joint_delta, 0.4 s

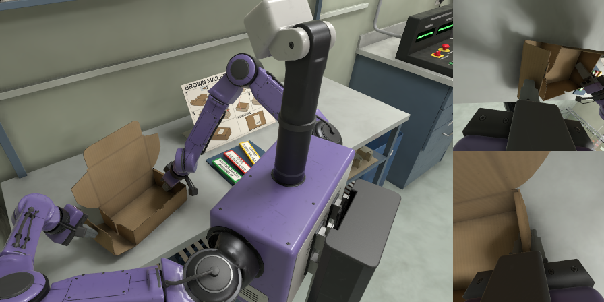R joints 121 10 28 108 -110 -39 126, 548 -124 25, 53 -2 -85, -4 -100 0, 13. L joints 104 50 59 88 -31 -68 36, 547 199 94, -2 -50 -86, -4 -86 50, 0. Torso joints 789. Base. Camera -123 469 856, 45 -65 -61, -83 -56 -1

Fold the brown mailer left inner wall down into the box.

R484501503496466484536487 L489480512500525523492514
